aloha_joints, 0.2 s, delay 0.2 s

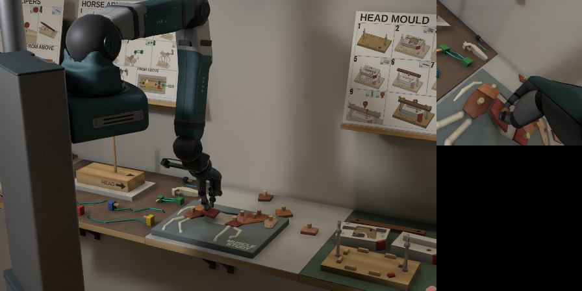R joints -23 78 112 -48 0, 445 180 59, 0 0 -100, 92 39 0, 2, tips 15 34 124, 16 58 126, 7 44 69. Torso joints 968. Camera -473 -1338 820, 50 80 -31, 84 -54 -2
[-0.401, 1.370, 1.957, -0.831, -0.001, 0.02, 0.015, 0.034, 0.124, 0.016, 0.058, 0.126, 0.007, 0.044, 0.069, 0.968]

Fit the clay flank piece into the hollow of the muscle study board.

[-0.396, 1.407, 1.941, -0.883, 0.025, 0.00, 0.016, 0.038, 0.123, 0.016, 0.054, 0.125, 0.007, 0.044, 0.069, 0.968]
